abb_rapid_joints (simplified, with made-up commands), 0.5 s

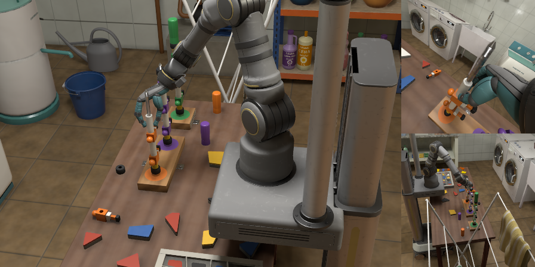R joints 45 15 2 125 61 47 -89, 394 -132 207, -4 36 -93, 99 13 1, 17, tips 13 24 104, 20 53 105, 6 53 105. Torso joints 588. Base. Camera -20 1079 1069, 18 -79 -58, -98 -19 -4
MoveAbsJ [45.3,15.2,2.2,124.7,60.8,47.4,-89.5], v10, fine, tool0;
g_MoveTo 16.5;
Set_thumb [12.7,24.0,104.1];
Set_index [20.0,53.3,105.4];
Set_middle [5.6,52.9,104.6];
Set_torso [588.2];
Set_base [0.0,0.0,0.0];

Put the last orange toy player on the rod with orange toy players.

MoveAbsJ [43.2,21.4,2.1,110.0,51.6,56.3,-83.6], v150, fine, tool0;
g_MoveTo 37.0;
Set_thumb [12.7,14.5,104.1];
Set_index [20.0,64.2,105.4];
Set_middle [5.5,64.1,104.6];
Set_base [0.0,-0.2,0.0];
